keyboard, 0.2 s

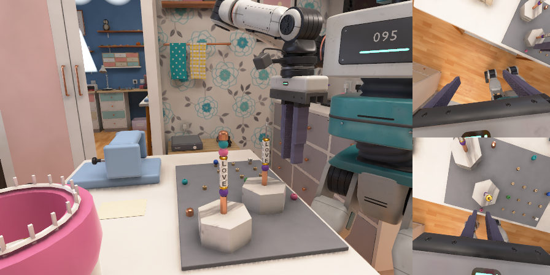R 180 179 520, 0 100 0, -26 0 97, 25. L 402 13 319, 0 100 0, -63 0 78, 128. Base. Camera 1078, -1 25 97, 100 2 0

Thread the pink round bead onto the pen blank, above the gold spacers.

R> d9 f35 w3 q2
